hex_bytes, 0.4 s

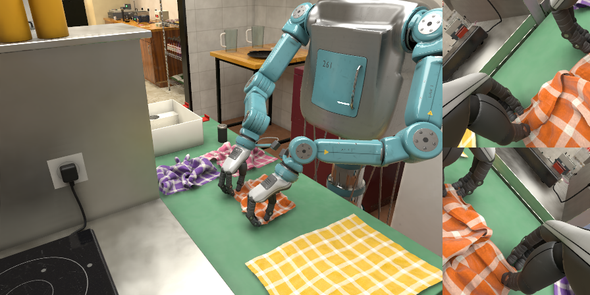R 23 583 899, 0 100 0, -78 0 -63, 14, tips 15 31 125, 21 60 126, 4 61 126. L 93 585 755, 0 100 1, 92 0 38, 13, tips 15 -33 125, 21 -61 125, 4 -62 125. Base. Camera 601, -1 44 90, 100 3 0

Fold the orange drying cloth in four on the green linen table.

7FF7FE80A800800800FFF7FF85A80380178C7F680079C8027F47FB7FF800800800FFF7FB7A3803800861803800852802800800800
